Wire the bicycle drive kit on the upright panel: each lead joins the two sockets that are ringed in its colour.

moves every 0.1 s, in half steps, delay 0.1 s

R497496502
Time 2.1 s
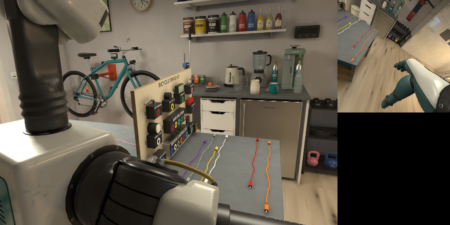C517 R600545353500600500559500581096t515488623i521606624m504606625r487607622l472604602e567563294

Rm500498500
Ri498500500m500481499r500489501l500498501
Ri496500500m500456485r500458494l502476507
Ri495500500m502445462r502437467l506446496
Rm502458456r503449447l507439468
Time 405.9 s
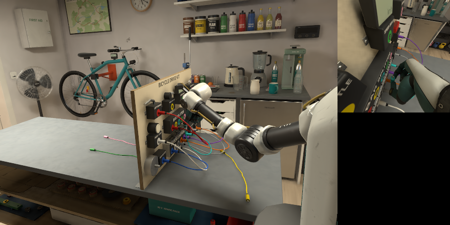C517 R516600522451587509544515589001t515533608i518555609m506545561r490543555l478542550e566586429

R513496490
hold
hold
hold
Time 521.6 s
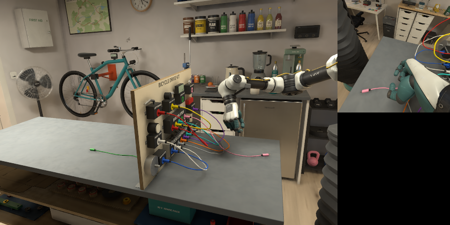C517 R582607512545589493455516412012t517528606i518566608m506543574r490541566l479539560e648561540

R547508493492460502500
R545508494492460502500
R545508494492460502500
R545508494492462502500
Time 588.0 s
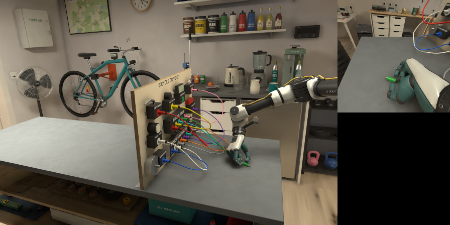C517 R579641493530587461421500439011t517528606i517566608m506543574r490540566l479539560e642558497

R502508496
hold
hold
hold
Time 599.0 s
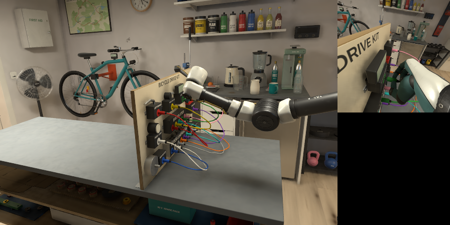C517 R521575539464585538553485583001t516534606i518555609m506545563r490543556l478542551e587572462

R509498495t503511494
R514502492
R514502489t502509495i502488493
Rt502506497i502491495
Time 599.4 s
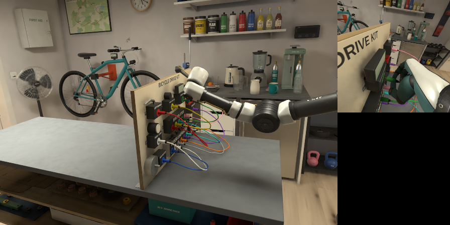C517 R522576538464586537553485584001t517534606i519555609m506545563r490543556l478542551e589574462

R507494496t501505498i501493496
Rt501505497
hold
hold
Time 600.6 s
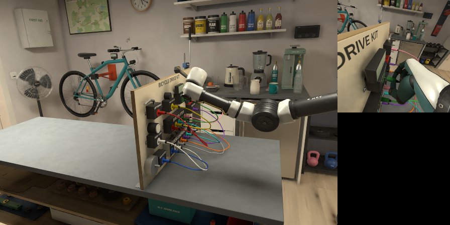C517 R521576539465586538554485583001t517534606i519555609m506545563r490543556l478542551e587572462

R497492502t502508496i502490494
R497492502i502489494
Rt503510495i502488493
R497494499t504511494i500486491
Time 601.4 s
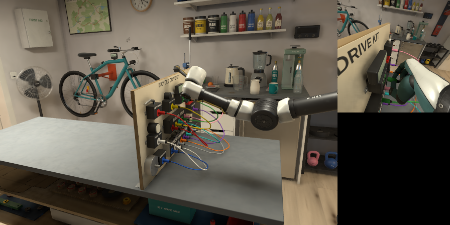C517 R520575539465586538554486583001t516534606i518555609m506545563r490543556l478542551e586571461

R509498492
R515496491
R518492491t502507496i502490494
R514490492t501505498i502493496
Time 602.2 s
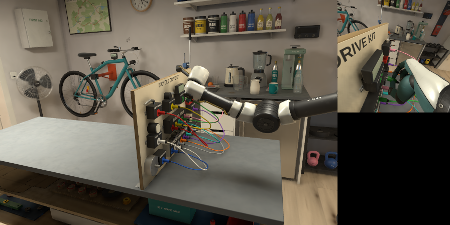C517 R523574538465586538554486583001t518534607i520555609m506545563r490543556l478542551e589574463

hold
R502496499500492500500
R498494501500486500500
R498494501499480498500
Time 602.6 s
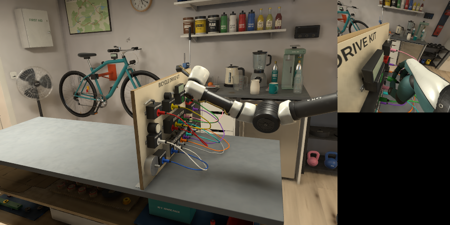C517 R522575538464586537552486584001t518534607i520555609m506545563r490543556l478542551e589574463

R498494501499480498500
hold
R502496499500494500500
R502496496
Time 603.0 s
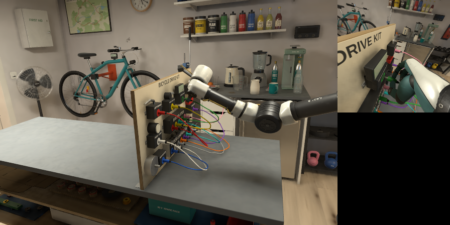C517 R522574538461586532543486589001t518534607i520555609m506545563r490543556l478542551e592576465

hold
hold
R501496497501512502500
R498496497503522501500
R492496495503518501500
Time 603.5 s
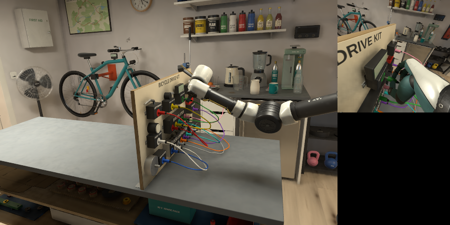C517 R522574538461586533544486589001t518534607i520555609m506545563r490543556l478542551e592575465

R490494499
R492494502
R493494504i500492495
Rt501506496i501491494
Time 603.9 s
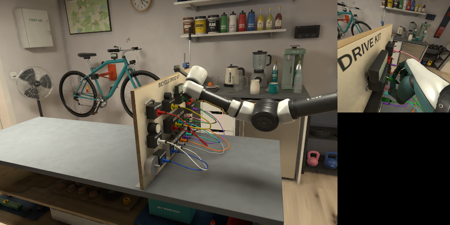C517 R520574538464586537551485585001t518534607i520555609m506545563r490543556l478542551e587572462

Rt501508496i501490493
Ri502488493
Rt502510495i501488492
R501496497t502511494i503487491
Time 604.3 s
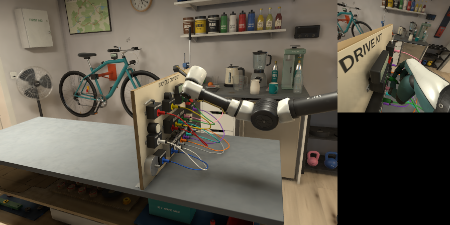C517 R519574539464586537551485585001t517534607i518555609m506545562r490543556l478542551e586571461

hold
R505496497
R511498496i503487492
R516500492
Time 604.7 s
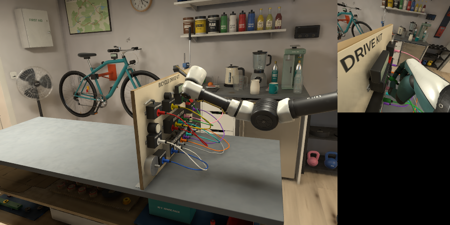C517 R519574539464585537551485585001t518534607i519555609m506545562r490543556l478542551e586571461

R518500491t500508496i502489494
R514498492t500505497i502493496
Ri501493496
hold
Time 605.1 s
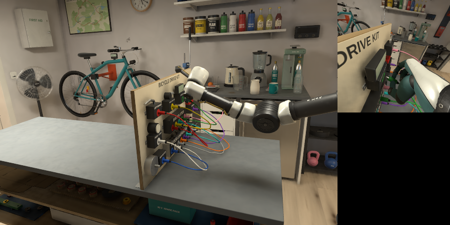C517 R521575538464586537551485585001t518534607i521554609m506545562r490543556l478542551e589574463

hold
hold
hold
hold
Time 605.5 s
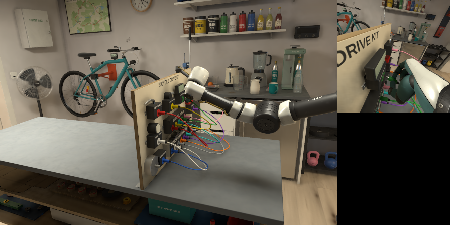C517 R521575538464586537551485585001t518534607i519555609m506545562r490543556l478542551e589574463

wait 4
R509494495
R516490492
R526486489
R536480486
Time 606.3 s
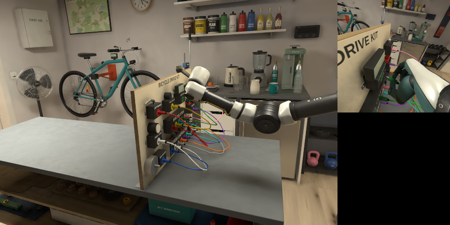C517 R522575537464586537551485585001t518534607i519555609m506545562r490543556l478542551e590575463

R549474477
R558476472499496503500
R541508471494484506500i501492495
R513544476488472507500t500507496i501491494
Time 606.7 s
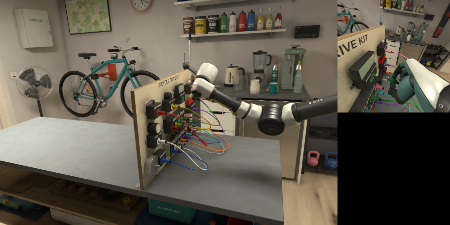C517 R531571534463585537550485585001t518534607i519555609m506545562r490543556l478542551e598580469

R491562482483464503500t500508496i501490494
R484556484482464501500t500509495i502489493
R482546485481464500500t500510494i502488492
R484538484480464498500t501511494i503487492
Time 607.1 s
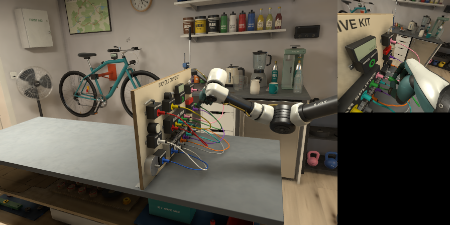C517 R531581529454587520531495595001t518534607i519555609m506545562r490543556l478542551e612583478

R489528486479464496500
R492522486479464496500
R495516487481464495500
R496510486483464494500
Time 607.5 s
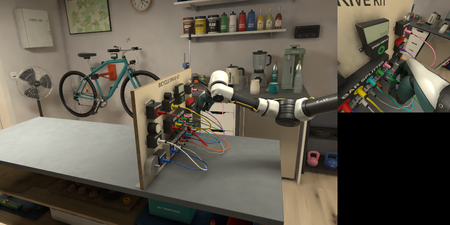C517 R528589526454589497508508599001t518534607i519555609m506545562r490543556l478542551e620578485

R501506486481464492500
R502502485481464492500
R505500485483464494500
R508498486483464494500t500509495i502489493
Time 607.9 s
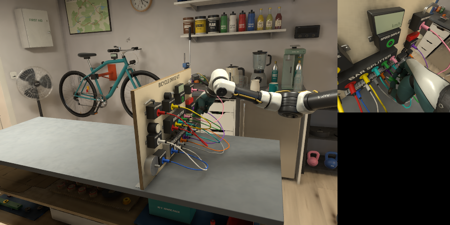C517 R527591523462589475484520597001t518534607i519554609m506545562r490543556l478542551e625571490

R512496486485464495500t500508495i502490493
R514492485485462495500t500507496i501491494
R518492483486462497500t500505497i497494496
R519492481485462498500t501505497
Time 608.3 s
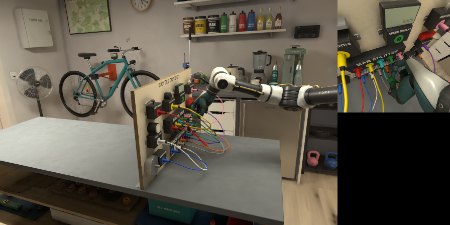C517 R529591519474587458462531587001t517534607i524554609m506545562r490543556l478542551e627565492

R523492484486462499500
R525492483486462499500
R529492483488462500500
R530494480488462500500
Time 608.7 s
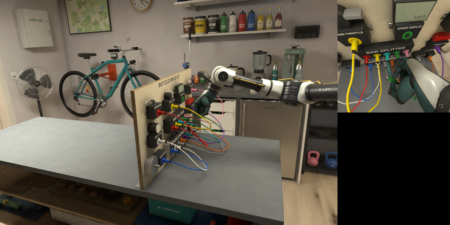C517 R534590516488582444442540571001t517534607i519555609m506545562r490543556l478542551e628560494

R534496482488462500500
R535498481487462501500
R538502482488460503500
R540504481488460503500
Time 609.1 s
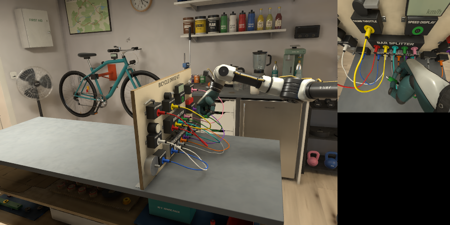C517 R540590513503577436426545550001t517534607i519555609m506545562r490543556l478542551e629558495

R542506480489462504500
R542508480487462505500
R543512482487462505500
R544518480488462507500
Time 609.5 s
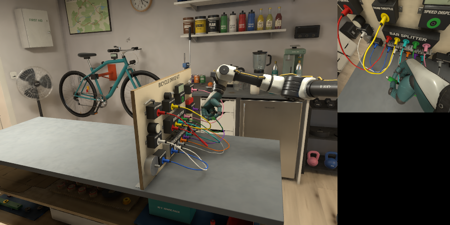C517 R548591509519572433414545525001t517534607i519555609m506545562r490543556l478542551e630556495

R545522482488462507500
R548524483491462508500
R547526481489462509500
R549528480490462511500
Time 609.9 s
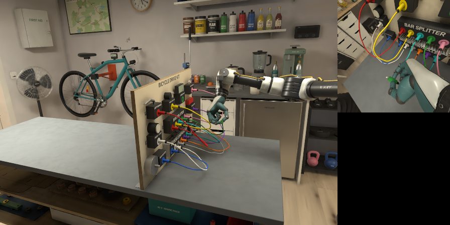C517 R557596507533567434409542498001t517534607i519555609m506545562r490543556l478542551e630557495

R548532478490462511500
R549536477491462512500
R548538478492464514500
R547540477491464517500
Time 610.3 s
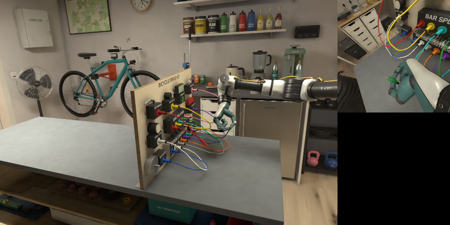C517 R566603503545566440410534471001t517534607i519555609m506545562r490543556l478542551e632558495

R545544473492464519500
R542550473496466521500
R536556471498470524500
R529562471501474529500
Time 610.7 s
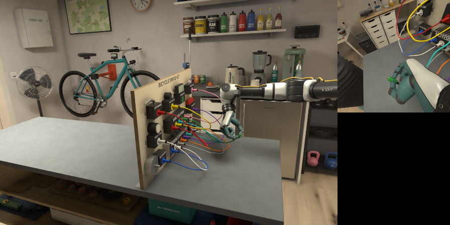C517 R575613500550569448417521449001t517534607i519555609m506545562r490543556l478542551e635559496

R518564475506482534500
R509564483512488535500i501492495
R497564495515496533500t501507496i501491494
R491562501515502528500t501508496i502490494
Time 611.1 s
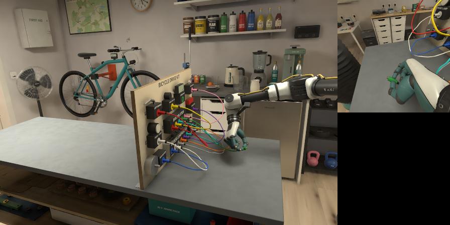C517 R578626496541580457422506438001t517534607i519555609m506545562r490543556l478542551e639555497

R492554502509504518500t501505497i502493496
R497542499t500505497
R500534496500500500500
R501528495i499493496
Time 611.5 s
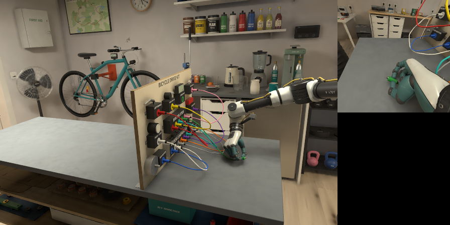C517 R576638497529588461421499439001t518534607i521554609m506545562r490543556l478542551e641561496

R501516495
hold
R502500499t501506497i502492495
Rt501507496i502491494
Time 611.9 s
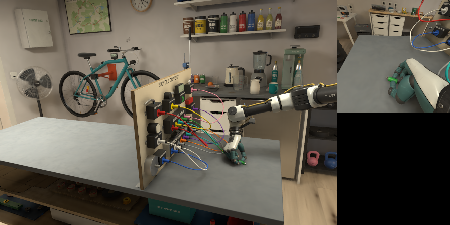C517 R576642496530587462421500438001t518534607i519555609m506545562r490543556l478542551e641567495

Rt500508496i502490494
Rt500510495i501488493
R503500498i501487492
R503502498t500509495i500488493
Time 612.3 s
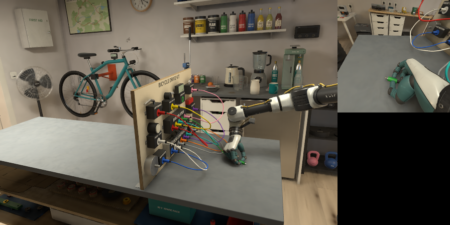C517 R576642496530588462421500439001t519534607i521555609m506545562r490543556l478542551e640567495

R502502496t500504498i499495497
Rt501499500i501501500
R503492498t501496501i502503501
R502478499t500494502i501505500
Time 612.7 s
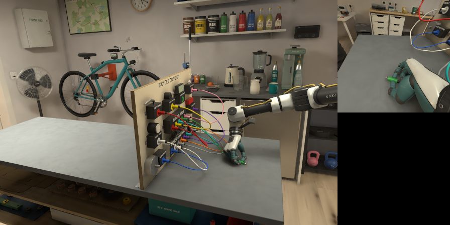C517 R576642496530588462421500438002t519534606i520556609m506545562r490543556l478542551e640568494

R492458510t499490501i499513499m500499505r500499502l500499501
R479442524t499495500i498510499m500499506r500498506l500498505
R472436535t499500499i498505499m500500506r500498504l500499504
R472440535i498500499m500500506r500497504l500500505
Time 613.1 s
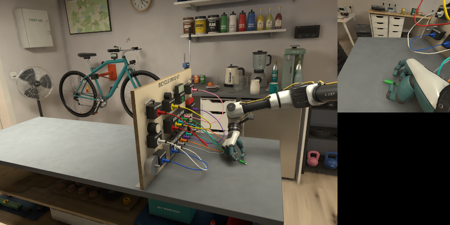C517 R574636499530587462421500439016t518525607i520567608m506544566r490542558l478540552e639564495

R475450529m500500505r500498504l501499504
R482462520i499499500m500499504l501499504
R492476510
Rm500500501r500501501
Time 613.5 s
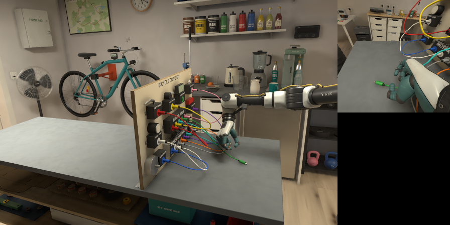C517 R569627506530587461421500439013t518527607i518566608m506544573r490539564l479539558e633567493

Rr500501501
Rr500501501
hold
R509496495r500500501
R523498488499496498500
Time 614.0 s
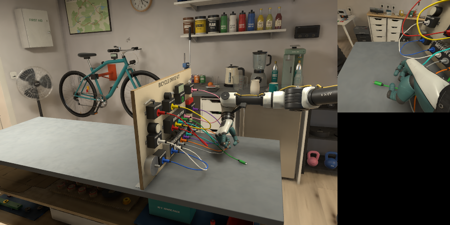C517 R568626506530587462421500439012t518528607i518566608m506544574r490540565l479539559e632567493

R537504480501492497500
R544514469500490496500
R540528462499492498500
R524546462499498503500
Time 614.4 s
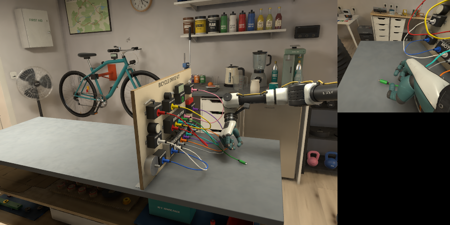C517 R574627504533587463424502435012t518527607i518566608m506544574r490540566l479539559e637562495

R509554469
R502550480
R498538489501500502500
R500524496
